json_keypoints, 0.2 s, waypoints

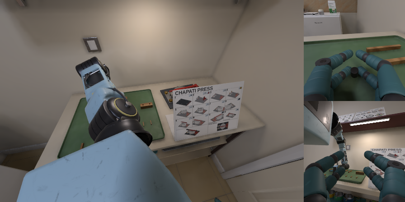R 244 -41 970, -7 86 50, 100 5 6, 36, tips 19 -26 131, 19 26 131, -19 26 131, -19 -27 131. L -73 599 854, -88 42 -23, 43 90 0, 4, tips 18 10 131, 19 -10 131, -19 -12 129, -19 12 129. Base. Head 63 46. Camera 88 73 1411, 32 62 -72, 89 -45 0
{"right": {"points": [252.4, -143.8, 909.5, 215.9, -41.9, 968.5, 272.0, -39.1, 971.6], "thumb": [18.7, -26.3, 131.1], "index": [18.6, 26.3, 130.8], "middle": [-18.6, 26.5, 130.8], "ring": [-18.6, -27.1, 130.8]}, "left": {"points": [32.4, 548.6, 881.5, -67.8, 610.0, 854.4, -78.1, 588.7, 854.5], "thumb": [18.3, 9.8, 131.2], "index": [18.6, -10.1, 131.1], "middle": [-18.6, -11.7, 128.8], "ring": [-18.6, 12.4, 129.1]}, "base": [0.0, 0.0, 0.000], "head": [1.101, 0.798]}

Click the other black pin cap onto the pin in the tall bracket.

{"right": {"points": [252.3, -143.8, 909.5, 215.6, -42.0, 968.5, 272.2, -39.2, 971.7], "thumb": [18.7, -26.2, 131.1], "index": [18.6, 26.3, 130.7], "middle": [-18.6, 26.4, 130.9], "ring": [-18.6, -27.2, 130.8]}, "left": {"points": [32.8, 548.6, 908.9, -67.4, 609.9, 881.8, -77.5, 588.9, 881.8], "thumb": [18.3, 9.2, 131.7], "index": [18.6, -9.7, 131.0], "middle": [-18.6, 2.9, 122.2], "ring": [-18.6, -2.4, 122.5]}}
